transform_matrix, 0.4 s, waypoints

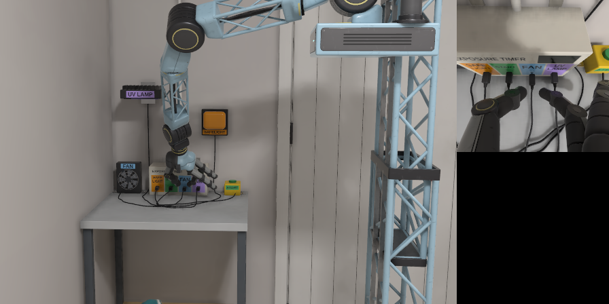R 646 -482 69, 3 -58 -81, -100 -2 -2, 23, tips 0 -24 175, 30 122 160, 0 22 178, -30 125 157. Base. Camera 245 1682 534, 10 -98 -15, -99 -10 0
matrix: 0.008 -1.000 0.026 0.646 -0.813 -0.022 -0.581 -0.482 0.582 -0.017 -0.813 0.069; gripper: 0.023; thumb: 0.000 -0.024 0.175; index: 0.030 0.122 0.160; middle: 0.000 0.022 0.178; ring: -0.030 0.125 0.157
base: 0.000 0.000 0.000

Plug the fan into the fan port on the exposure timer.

matrix: 0.009 -1.000 0.025 0.646 -0.813 -0.022 -0.582 -0.495 0.582 -0.015 -0.813 0.040; index: 0.030 0.125 0.156
